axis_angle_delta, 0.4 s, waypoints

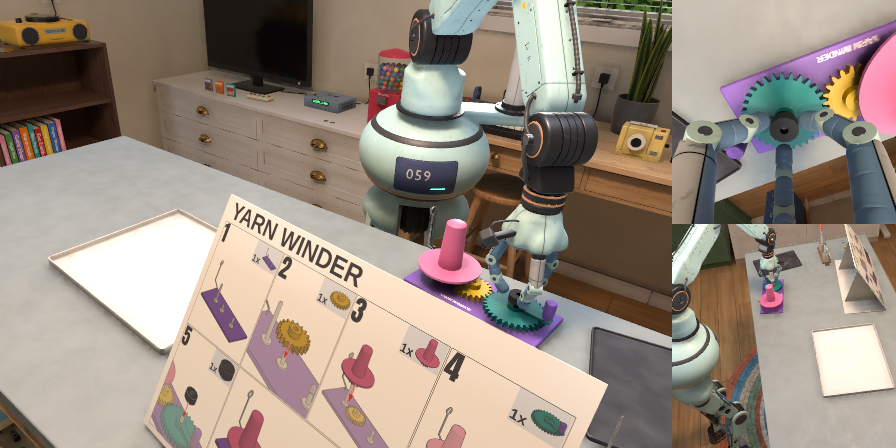R 528 130 58, 0 1 -100, -100 -2 0, 34, tips 0 -25 146, 22 12 146, -22 13 147. Base. Camera 1210 -110 515, -88 -8 -47, -11 99 4

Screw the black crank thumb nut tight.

position: 0.0 0.0 0.0; rotation: 0.01 0.00 -1.00 2.4; gripper: 2.4; thumb: 0.0 0.4 0.0; index: -0.4 -0.2 0.0; middle: 0.5 -0.3 -0.1
base: 0.0 0.0 0.0
